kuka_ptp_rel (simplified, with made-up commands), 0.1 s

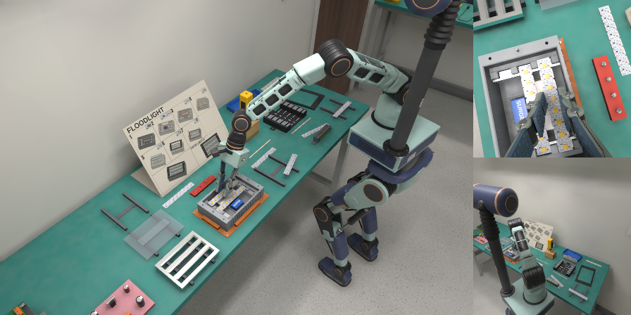R joints -72 55 -9 74 30 36 125, 261 656 67, -3 36 -93, 98 18 3, 21. Torso joints 368. Base. Camera -492 1201 1112, 56 -46 -69, -64 -77 -1

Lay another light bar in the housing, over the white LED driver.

PTP_REL {A1 0.05, A2 0.28, A3 0.08, A4 -0.04, A5 0.07, A6 -0.24, A7 -0.12}
GRIP(19.0)
